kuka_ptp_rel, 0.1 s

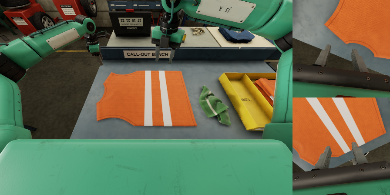R joints 107 30 -88 105 -73 96 -82, 522 -79 1123, 0 0 -100, -37 -93 0, 50. L joints 90 42 -88 76 89 -92 -40, 702 308 986, 0 1 -100, -96 -27 0, 51. Torso joints 621. Base. Head 0 56. Camera 127 1 1399, 56 0 -83, 0 -100 0

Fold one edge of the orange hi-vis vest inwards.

R: PTP_REL {A1 -0.06, A2 0.94, A3 -1.48, A4 -1.60, A5 -0.47, A6 -0.70, A7 0.49}
L: PTP_REL {A1 -0.23, A2 -0.45, A3 -0.03, A4 -0.75, A5 -0.12, A6 0.26, A7 -0.92}
SET_torso({t1 -0.8})
